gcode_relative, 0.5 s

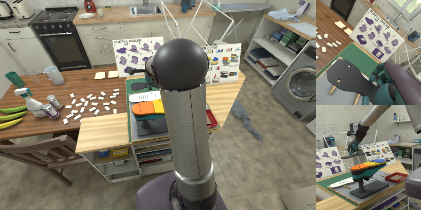R 624 -16 253, 0 0 -100, 99 -12 0, 22, tips 17 21 107, 17 70 108, 6 45 62, -10 42 56, -22 42 51. Base. Camera 17 129 801, 62 -20 -76, -31 -95 0

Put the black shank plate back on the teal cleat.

G91 G1 X-91.6 Y11.7 Z-12.7 A-0.1 B-0.4 C-0.1 S6.8
